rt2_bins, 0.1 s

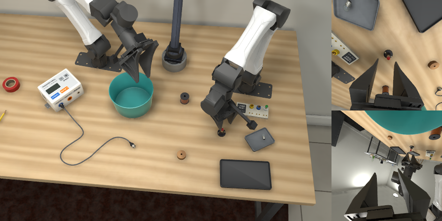R 241 -60 206, 60 67 -44, -79 41 -46, 56. L 279 241 62, -1 -3 -100, 73 -68 1, 42. Camera 926 191 1188, -50 -13 -86, -22 98 -1

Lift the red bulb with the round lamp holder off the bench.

0 127 138 125 123 118 138 65 128 128 128 128 128 128 112
